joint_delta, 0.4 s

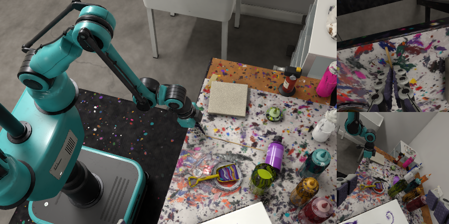R joints 29 24 115 67 104 58, 563 -213 423, 23 90 -38, 91 -6 41, 116. L joints 8 48 162 3 70 -8, 576 240 20, 34 0 -94, 0 100 0, 3. Torso joints 186. Camera 733 -314 1289, -21 42 -88, 95 31 -8

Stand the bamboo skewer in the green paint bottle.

R500499500500500500500 L501440470500500499497
